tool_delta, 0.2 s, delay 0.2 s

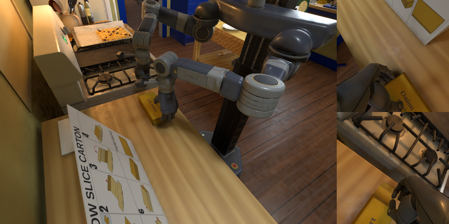R -113 536 726, 25 85 -47, -40 53 75, 0, tips 17 38 106, 19 56 108, 6 43 74, -10 40 66, -21 39 60. L -31 529 559, -29 80 53, -38 -60 71, 59, tips 15 -9 124, 21 -84 125, 4 -84 125, -13 -85 122, -28 -87 109. Base. Camera 1499, 1 69 72, 100 -2 0

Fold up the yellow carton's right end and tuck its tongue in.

R500519506483500500500t500500500i500501500m500500500r500500500l500500500 L500503502500499501501t500500500m500499500r500500500l500500500 B500500500
